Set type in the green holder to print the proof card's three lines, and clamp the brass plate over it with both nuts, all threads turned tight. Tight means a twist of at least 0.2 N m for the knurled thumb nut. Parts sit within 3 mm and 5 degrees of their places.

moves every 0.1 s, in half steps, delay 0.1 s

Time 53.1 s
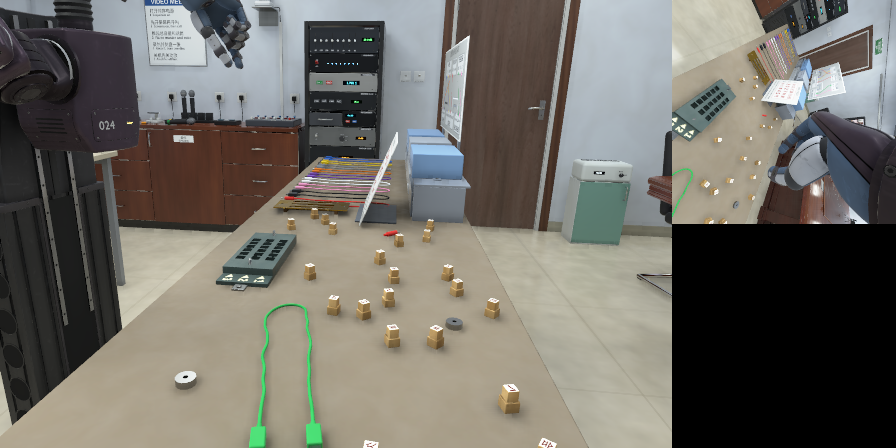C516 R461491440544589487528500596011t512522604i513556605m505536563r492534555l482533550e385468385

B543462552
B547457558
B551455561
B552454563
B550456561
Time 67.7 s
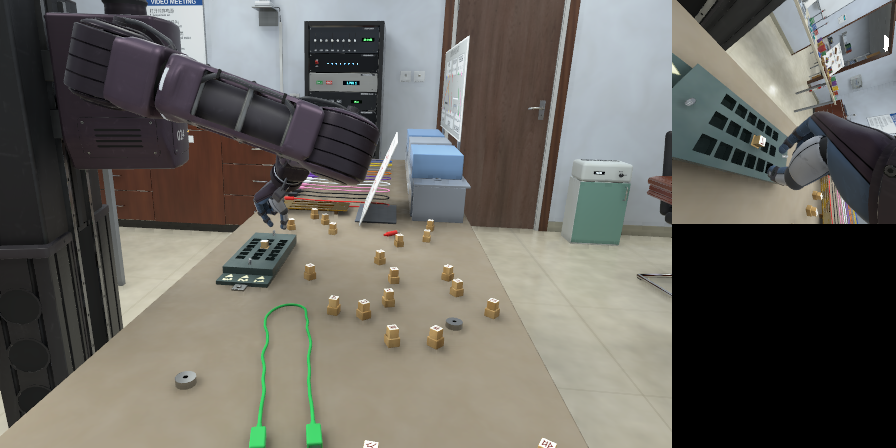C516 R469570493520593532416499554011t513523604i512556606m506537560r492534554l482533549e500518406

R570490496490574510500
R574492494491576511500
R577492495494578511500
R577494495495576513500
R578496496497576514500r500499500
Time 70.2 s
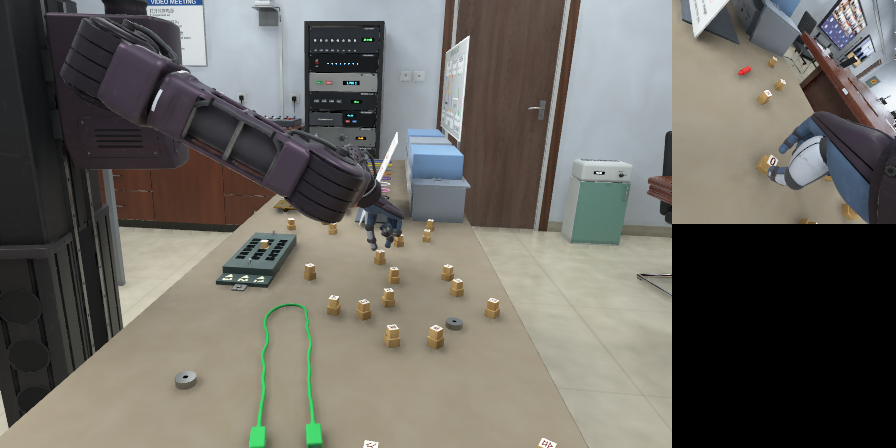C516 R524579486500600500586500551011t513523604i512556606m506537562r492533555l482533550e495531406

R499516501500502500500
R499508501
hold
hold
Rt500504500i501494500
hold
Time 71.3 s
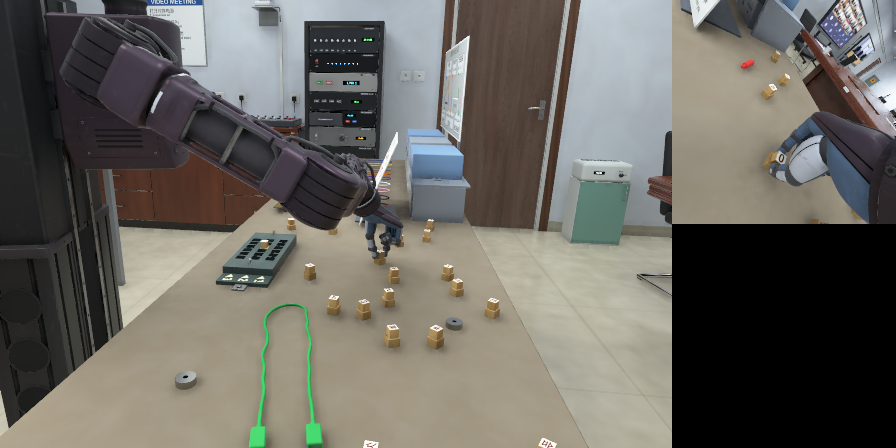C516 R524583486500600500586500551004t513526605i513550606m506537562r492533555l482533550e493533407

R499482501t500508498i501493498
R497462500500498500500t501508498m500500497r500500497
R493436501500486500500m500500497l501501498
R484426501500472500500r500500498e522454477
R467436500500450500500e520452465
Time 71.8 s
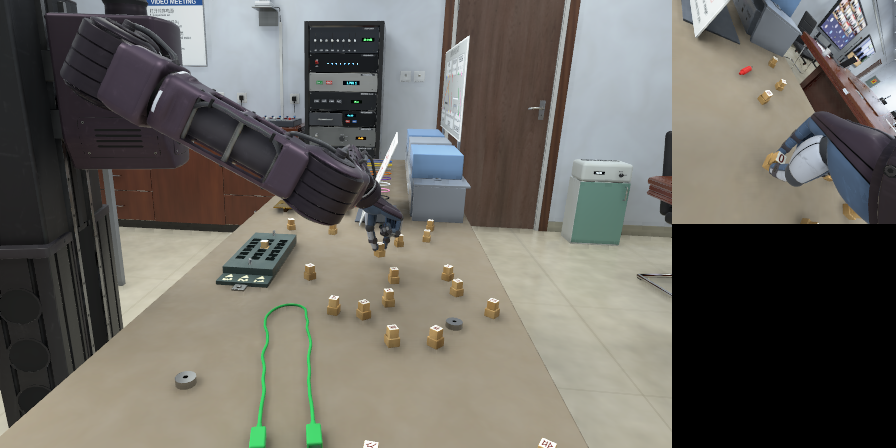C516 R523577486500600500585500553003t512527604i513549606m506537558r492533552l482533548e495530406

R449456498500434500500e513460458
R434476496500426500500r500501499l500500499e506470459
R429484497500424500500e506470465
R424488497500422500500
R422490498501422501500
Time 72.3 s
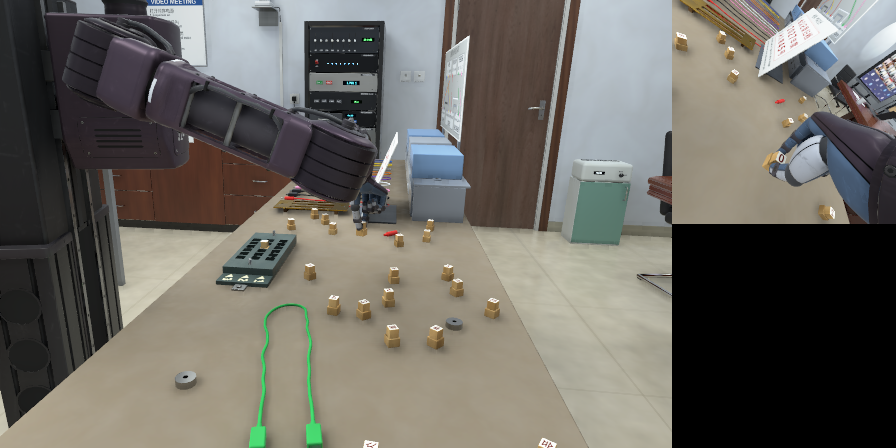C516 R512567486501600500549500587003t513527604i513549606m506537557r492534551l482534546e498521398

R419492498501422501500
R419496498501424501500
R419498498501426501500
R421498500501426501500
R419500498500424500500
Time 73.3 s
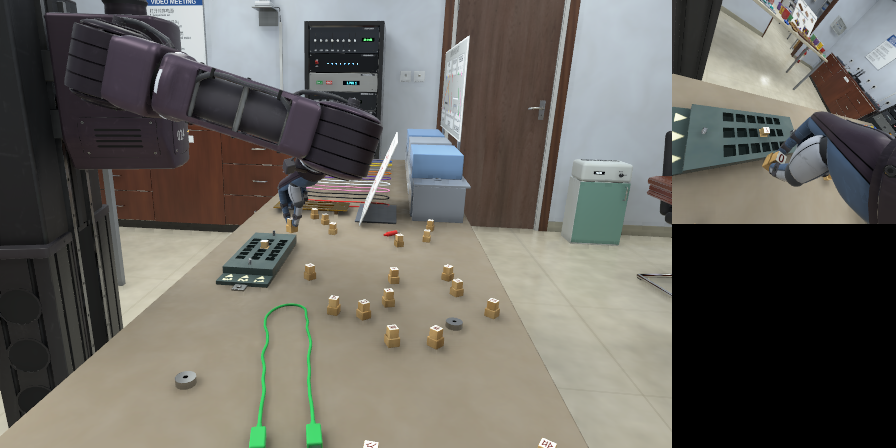C516 R475566484499600501432499573003t513527604i513549606m506537557r492534551l482534546e500516403

R434516499500426500500e497510565
R442522499500430500500e495512565
R459532500500444500500e492514553
R476542500499460501500
R490540501499480501500
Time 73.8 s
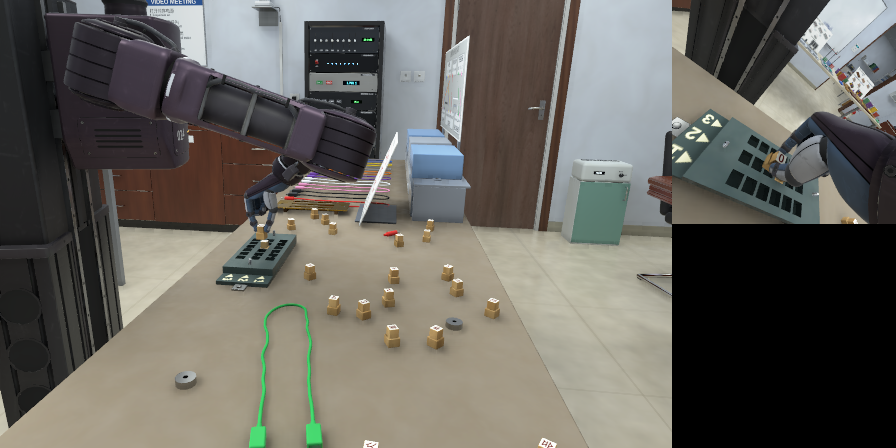C516 R460570484498600501403498524003t513527604i513549606m506537557r492534551l482534546e499520417

R496532501500492500500
R497518500
hold
hold
hold
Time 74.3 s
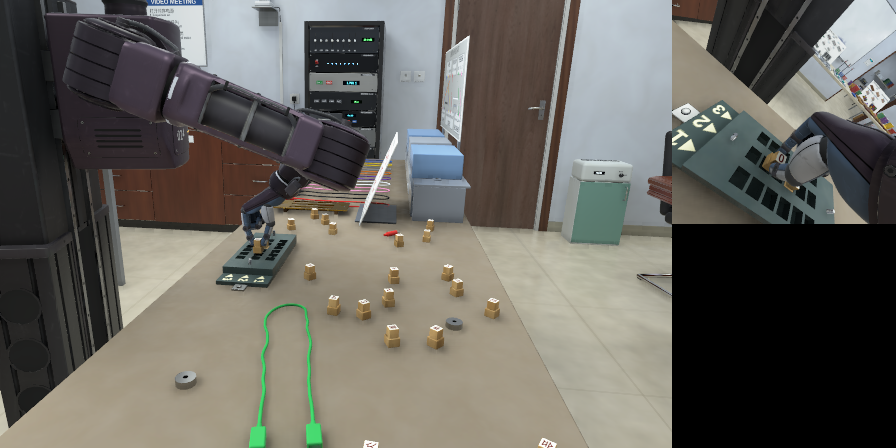C516 R459577484498600500401498515003t513527604i513549606m506537557r492534551l482534546e498523420

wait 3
R500502500499500501500
R500504500498498504500
R500508500497498506500
R499510501
R499512501
R499512501
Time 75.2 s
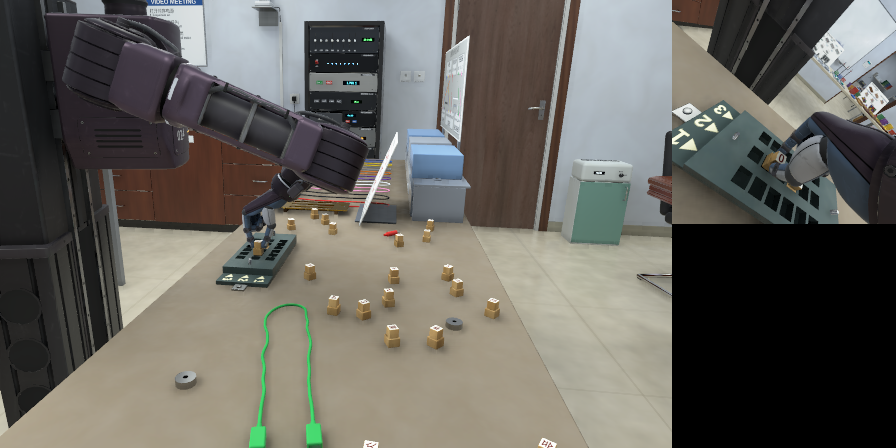C516 R459578483495600499401495514003t513527604i513549606m506537557r492534551l482534546e497525420

R499514501
R499512501
R500508500
R500504500
hold
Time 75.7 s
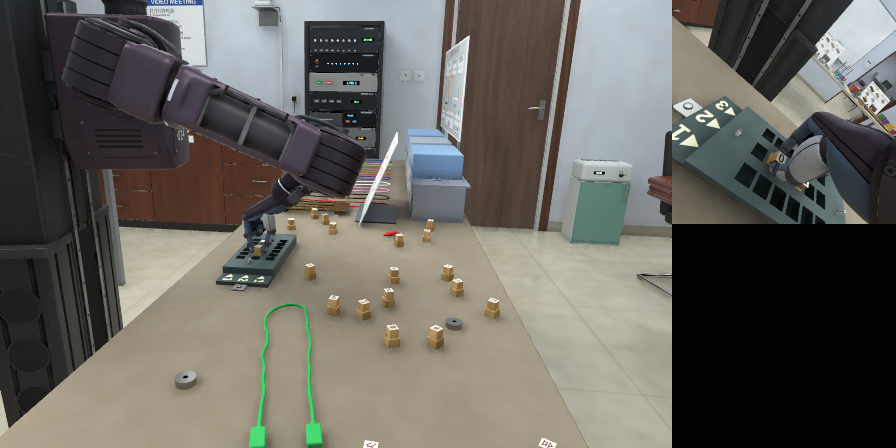C516 R459581483495600499401495514003t513527604i513549606m506537557r492534551l482534546e497526420

hold
hold
Rt500503499i501496499
Rt500501500i500499500
Rt500498500i500502500
Rt500496500i499504500
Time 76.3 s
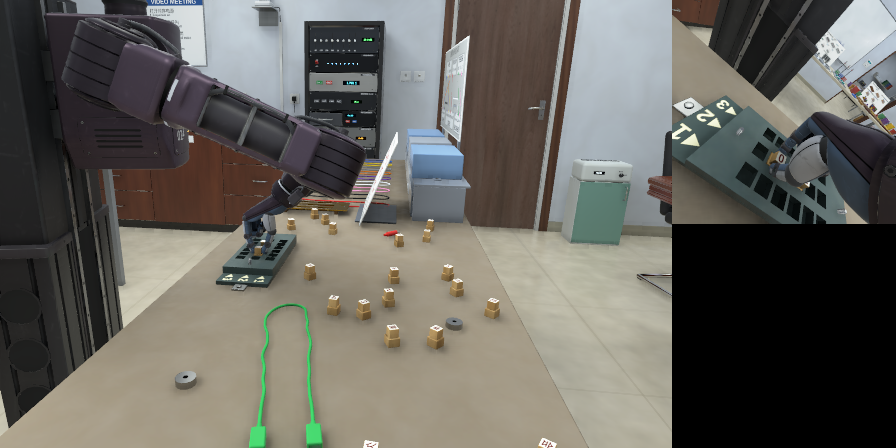C516 R459581483495600499401495514004t513526604i513550606m506537557r492534551l482534546e497526420

Rt500494500i499508499m500500501r500500501l500500501
Rt500494500m500499503r500500502l500499502
Rt500498500i500504499r500500504l500499503
Rm500499503l500500503
R499490501i500499500l500500501
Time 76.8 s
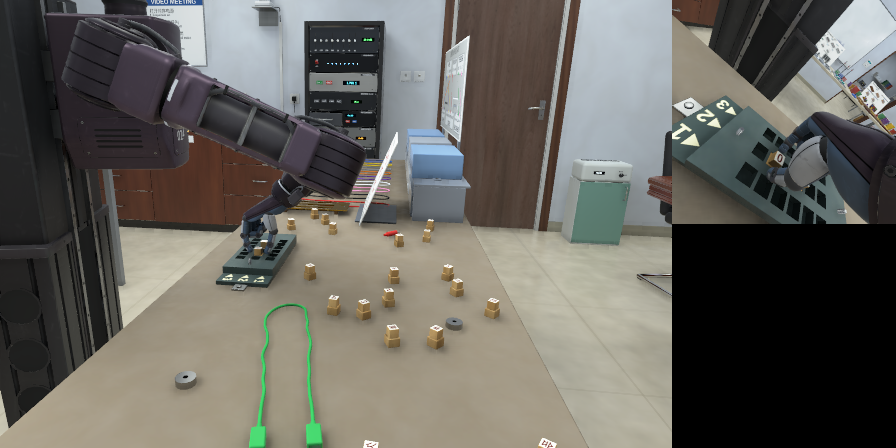C516 R459581483495600499401495514013t513520605i512557605m506536559r492534553l482533547e497526420

R499472501m499500502r500500501l500500501e510478502
R502458490500514500500t500502500l500500501e518464478
R508456471499536499500
R519462444499558499500m500501501r500500501
R527472420501568499500
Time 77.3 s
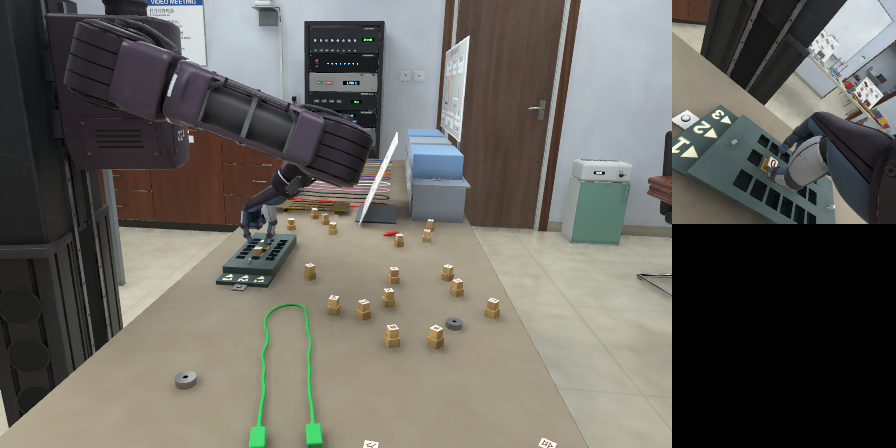C516 R460574481496600499403496523011t513522605i512557605m505536562r492534555l482533550e499521416

R532480405501572499500
R534486398500570500500
R535488394499570501500e448470338
R537490392499568501500
R538492391499568499500
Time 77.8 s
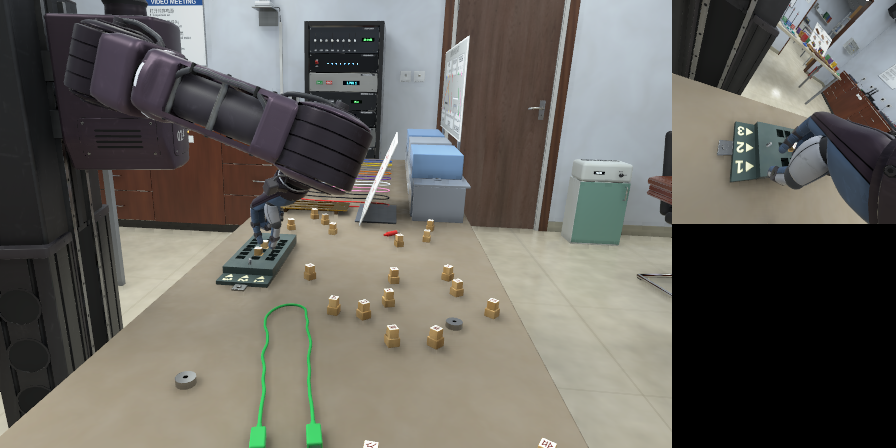C516 R468569460497600502431496572011t513523605i512557605m505537562r492534556l482533550e494515379

R540494390499568499500
R538494388499568499500
R538496388497566500500
R540496387497566500500
R540498390497566500500
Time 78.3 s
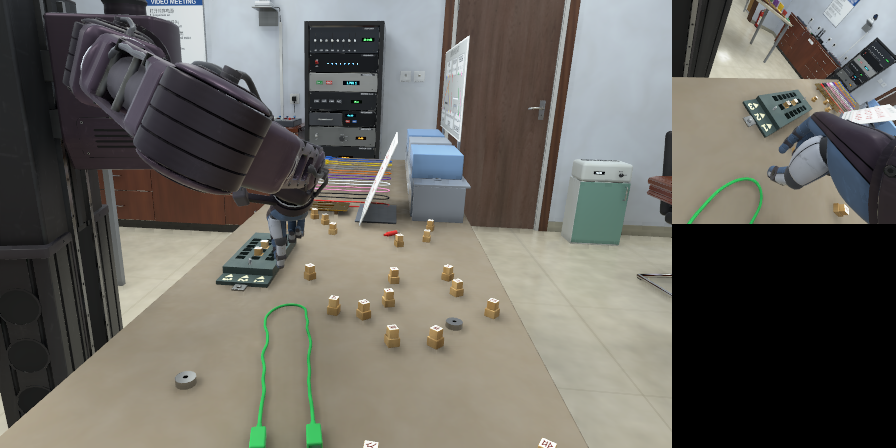C516 R477568433499600503480497598011t513523605i512556605m505537562r492534556l482533550e469507348

R541498388497566500500
R541498388499566499500
R540498387499566499500
R540500387499566501500
R541500388499566501500
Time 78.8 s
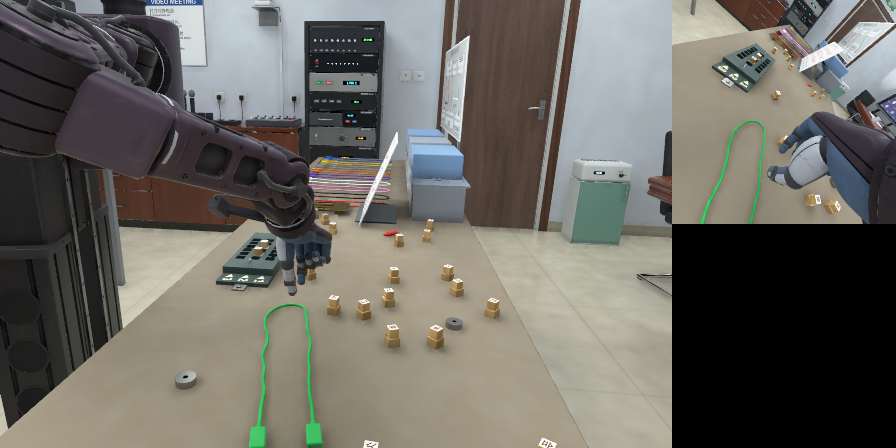C516 R487567406500600503534498594011t513523605i512556605m505537562r492534556l482533550e442498335

R541502388499568501500e437480493
R541502388497568500500e445484494
R540502390497568500500e456490497
R540502393497568500500e469492499
R538506394497568500500e480498499
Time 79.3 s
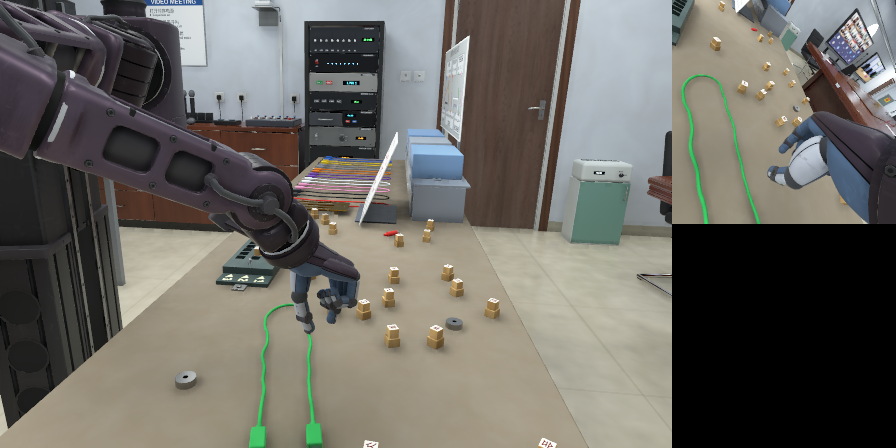C516 R496567378500600502578499562011t513523605i512556605m505537562r492534556l482533550e428493334

R538508400497568500500e487504498
R536508404497566500500
R533510415499564501500
R530514426499560501500
R523516446499552499500
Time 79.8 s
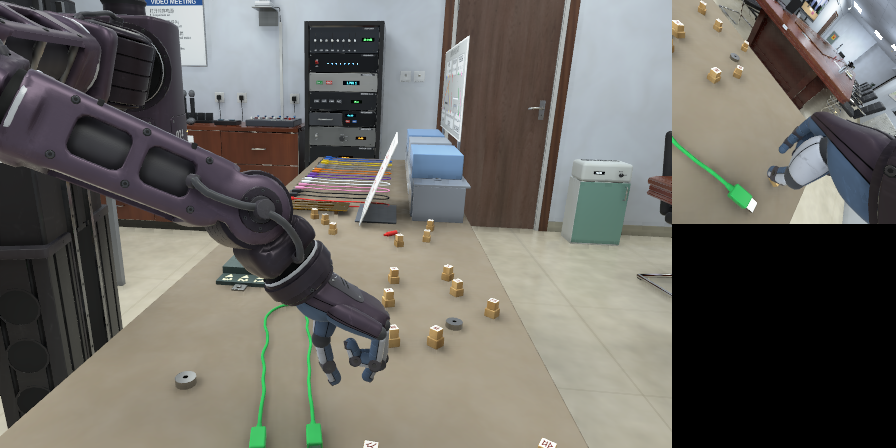C516 R504569354500600501599500512011t513523605i513556605m505537562r492534556l482533550e425493334

R516516464497542500500
R509516483497528500500
R506518495497516500500
R501516501
R500510503
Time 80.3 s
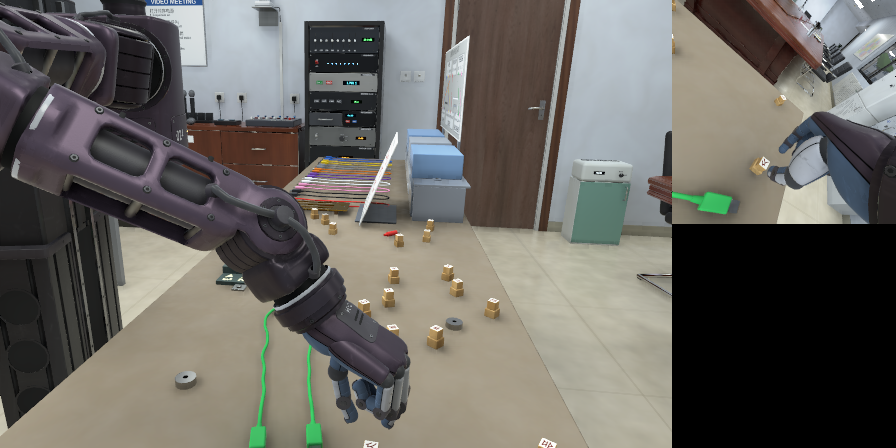C516 R508573345500600500598500481011t513523605i512556605m505537562r492534556l482533550e429495334

hold
hold
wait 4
R503500503
hold
hold
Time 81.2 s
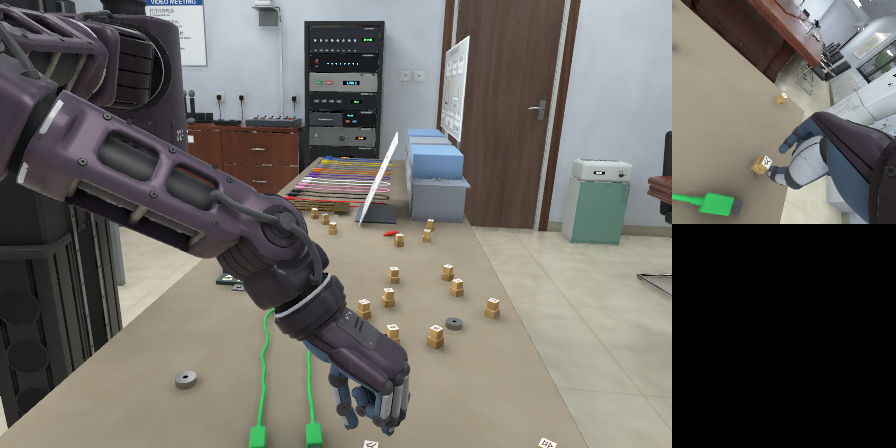C516 R508575346500600500598500480011t513523605i512556605m505537562r492534556l482533550e429496334

hold
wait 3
R500516503
R503532503
R503540503501500501500
R503534503
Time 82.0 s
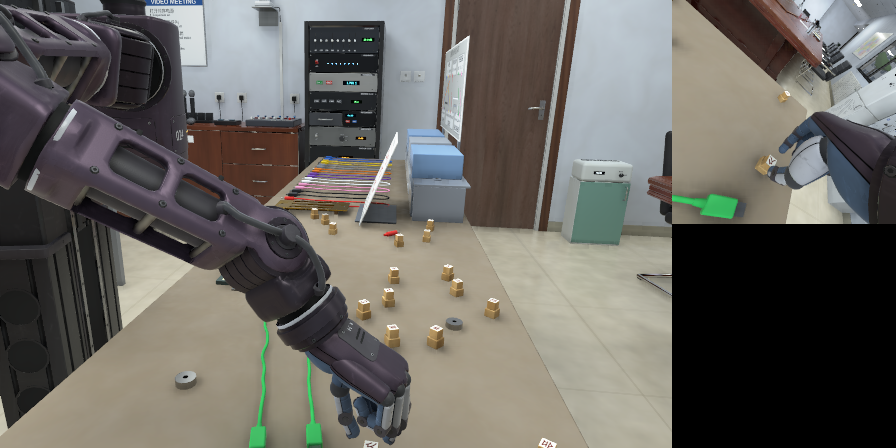C516 R508579346500600500598500480011t513523605i513556605m505537562r492534556l482533550e431496334

R500524503
R500516503
R500508503
hold
hold
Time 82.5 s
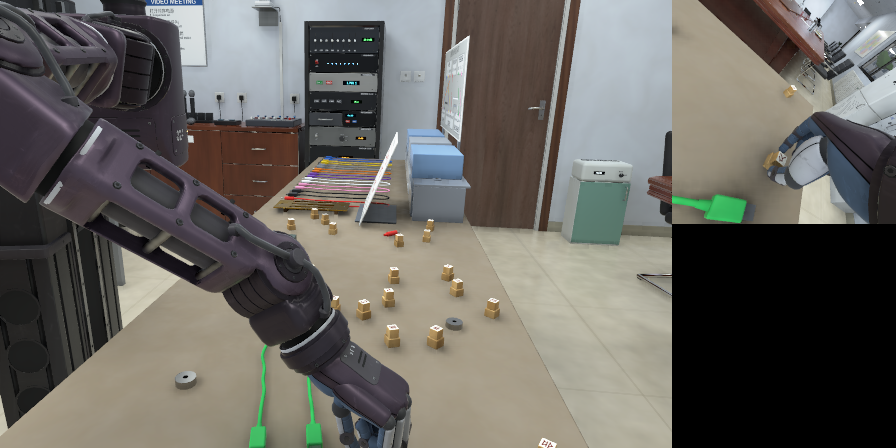C516 R508583346500600501598500480011t513523605i513556605m505537562r492534556l482533550e435497334

hold
Rt500505500i501494500
hold
Rt500505500
Rt500505500i500494500
Rt500501499i500498499
Rt500505498i500494498m500500498r500500498l501500499
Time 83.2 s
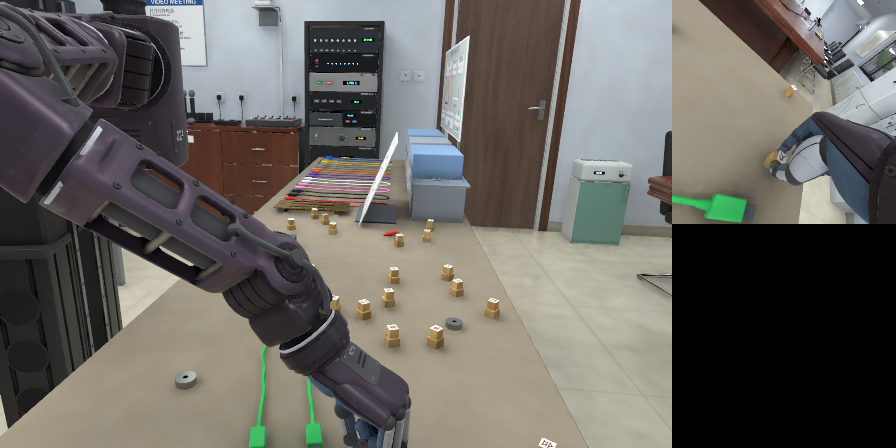C516 R508583346500600500598500480004t513527605i513551606m505537563r492534556l482533550e435498334

R500492500m500500497l501500498
R500478500t500507498i501494498r500500497
R500454503500498500500m500500497l500500498
R498434507500490500500m500500497r500500498l500500498
R492432521499476499500t501506499r499500498
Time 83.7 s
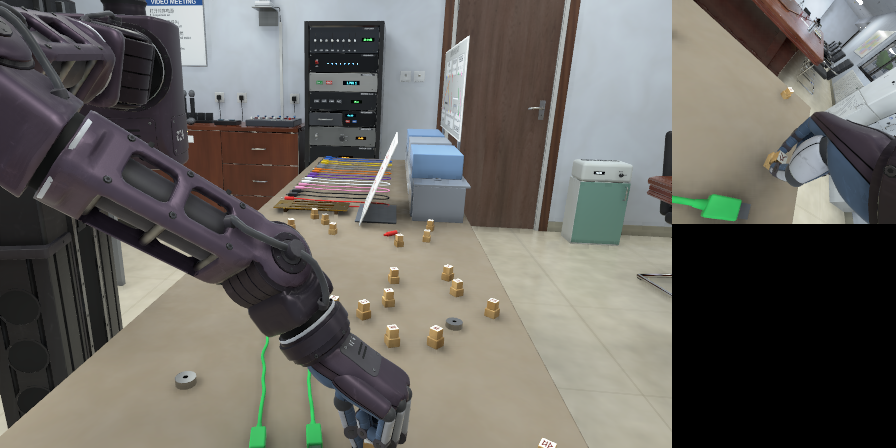C516 R508580346500600501598500480003t512527604i513550605m505537560r492534553l483533548e433497334

R484450539499460499500e465488500
R475470561500446500500e472492499
R470480579500438500500
R462486592500434500500m500500499r500501499l500501499
R458488602501432499500
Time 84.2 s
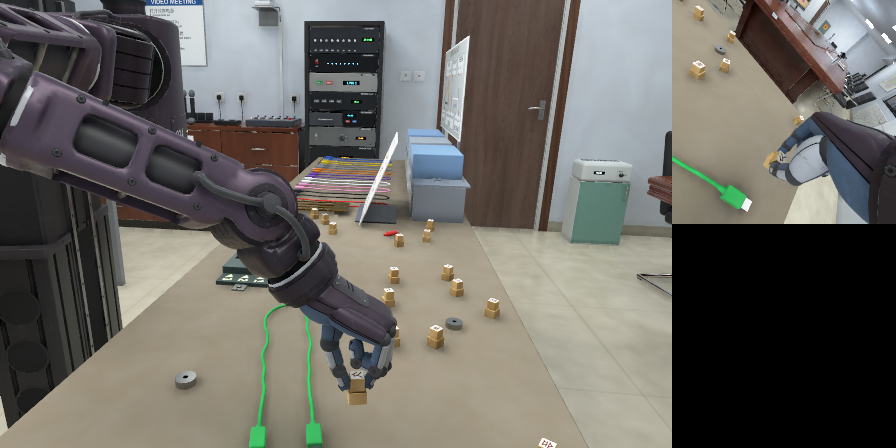C516 R504569356500600500599500513003t513527605i513550605m505537557r491534551l482533546e425494334

R458490607503432500500
R456492611501432501500
R454496613501432501500
R453496614501434501500
R454496616501434501500
